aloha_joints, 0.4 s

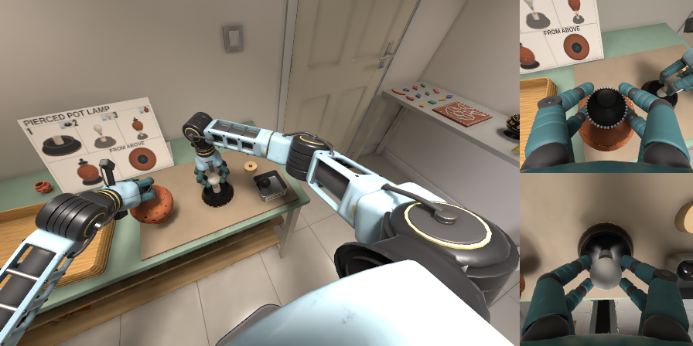R joints 67 22 -68 65 -115 92 -41, 576 -145 104, 0 -1 -100, -18 -98 1, 37, tips 19 -27 130, 19 27 131, -19 26 131, -19 -26 131. L joints 41 33 -49 110 -152 65 -57, 584 63 197, 71 -33 -62, -42 -91 0, 32, tips 19 24 131, 19 -24 131, -19 -28 132, -19 28 132. Torso joints 710. Base. Camera 121 -43 628, 55 -37 -75, -55 -83 0
[0.720, 0.573, -0.855, 1.928, -2.657, 1.136, -1.001, 0.29, 0.019, 0.024, 0.131, 0.019, -0.024, 0.131, -0.019, -0.028, 0.132, -0.019, 0.028, 0.132, 1.175, 0.376, -1.188, 1.127, -2.008, 1.611, -0.720, 0.33, 0.019, -0.027, 0.130, 0.019, 0.027, 0.131, -0.019, 0.026, 0.131, -0.019, -0.026, 0.131, 0.710, 0.000, 0.000, 0.000]

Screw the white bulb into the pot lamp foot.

[0.721, 0.574, -0.854, 1.931, -2.655, 1.139, -1.000, 0.29, 0.019, 0.024, 0.131, 0.019, -0.024, 0.131, -0.019, 0.013, 0.114, -0.019, -0.013, 0.113, 1.228, 0.394, -1.283, 1.125, -1.922, 1.567, -1.699, 0.33, 0.019, -0.026, 0.130, 0.019, 0.026, 0.130, -0.019, 0.026, 0.131, -0.019, -0.026, 0.131, 0.710, 0.000, 0.000, 0.000]
